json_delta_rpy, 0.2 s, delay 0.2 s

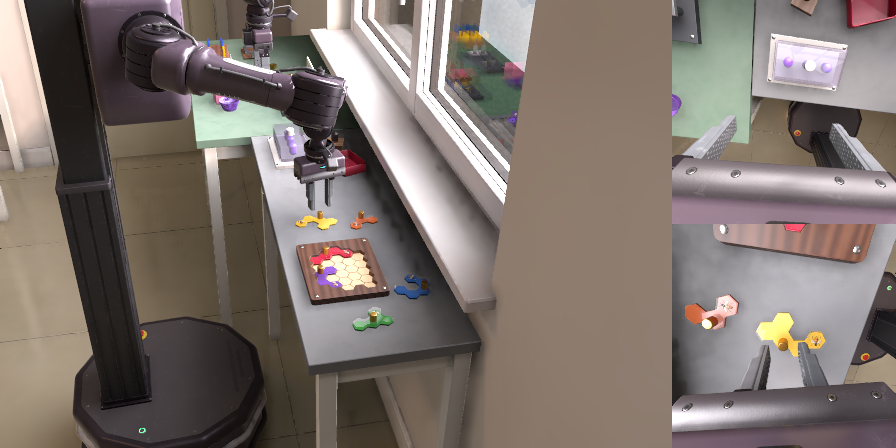R 410 -96 56, 1 0 -100, -98 -17 0, 32. L 349 324 233, 0 0 -100, 0 -100 0, 110. Base. Camera 76 -1529 936, 21 82 -54, 97 -25 1

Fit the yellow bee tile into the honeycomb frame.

{}
